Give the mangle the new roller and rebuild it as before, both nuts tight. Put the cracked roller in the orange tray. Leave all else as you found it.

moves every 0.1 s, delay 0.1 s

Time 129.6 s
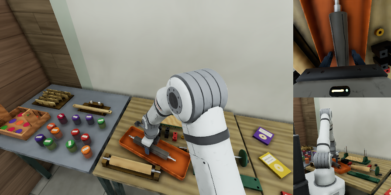C540 R504681353500600499554500584062e521547304

R498469498500499500500
R492464496500497500500
R479464489500494500500
R466471482500492500500
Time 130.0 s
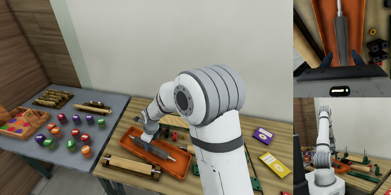C540 R502669353500600500552500585062e523541296

R457481478500491500500
R453491476500491500500
R452498475500490500500
R451502475500490500500
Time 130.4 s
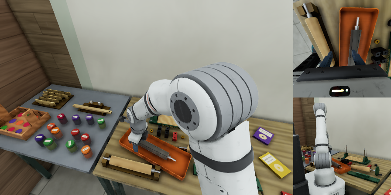C540 R486660345500600500541500591062e517537287

R452506476500491501500
R457509478500493501500
R467511483499495501500
R479512489499497500500
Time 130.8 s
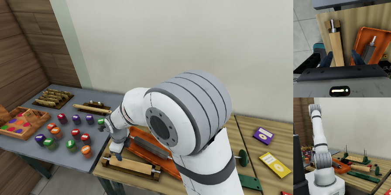C540 R466661335500600501529499596062e508538284

R491512495
R498509498
R500505500500500501500
hold
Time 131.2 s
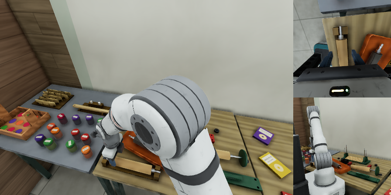C540 R461666332501600500527500596062e503541285

hold
hold
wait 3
R509504498
R518507495
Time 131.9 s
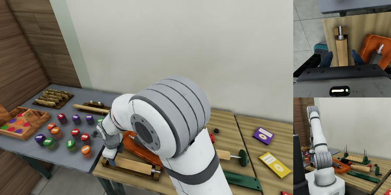C540 R461666333500600500527500596062e504541285

R530512492
R535516491
R531522493
R521524495
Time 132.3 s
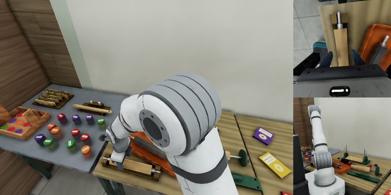C540 R471670330500600500527500596062e507539285

R511521497
R504514499
R501507500
hold
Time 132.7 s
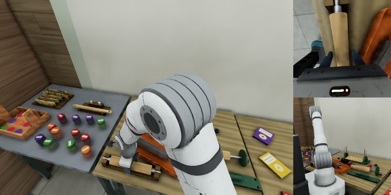C540 R477678328500600500527500596062e507541289

hold
hold
R500501500500500500469
hold
hold
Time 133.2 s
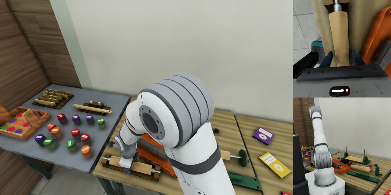C540 R477678328500600500527500596060e507542289

hold
hold
hold
R500495500
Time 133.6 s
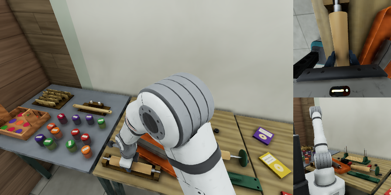C540 R477678328500600500527500596041e507542289

R500485500
R503472504
R508460510
R517459519
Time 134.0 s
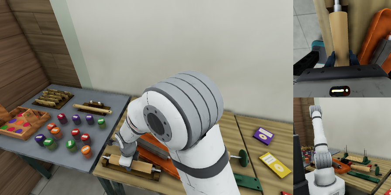C540 R477673328500600500527500596041e509539286

R525463528
R531470534
R533474538
R534477539
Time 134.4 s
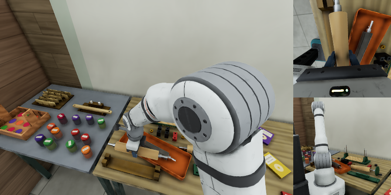C540 R487658338500600500527500596041e519534282

R535480540
R536482541
R536483541
R536484541
